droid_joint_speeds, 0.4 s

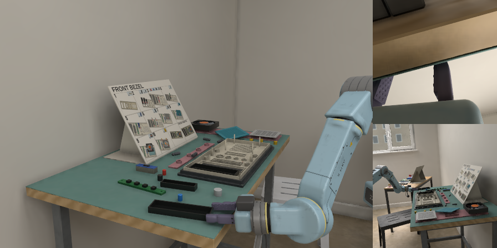R joints -30 62 7 79 80 -75 -16, 750 283 13, 95 -29 -14, 30 96 1, 48. Torso joints 417. Base. Camera 806 896 352, 0 -98 -21, -100 0 0

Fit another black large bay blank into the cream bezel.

[0.00, -0.07, 0.01, -0.01, 0.06, 0.02, -0.10, 0.39, 0.000, 0.000, 0.000, 0.000]
